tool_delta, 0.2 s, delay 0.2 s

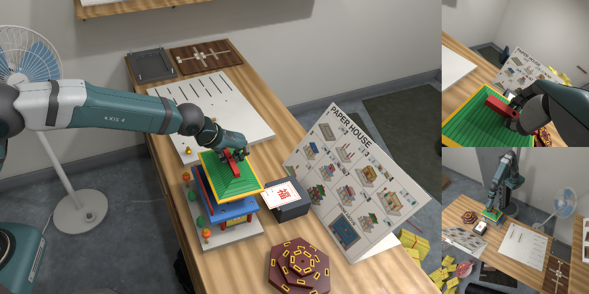R 35 681 617, -1 99 11, 97 -2 24, 15, tips 15 30 124, 24 60 126, 7 61 125. Base. Camera 928, 1 72 70, 100 -1 0

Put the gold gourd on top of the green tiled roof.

R500500500500500500514t500494500i500509500m500507500
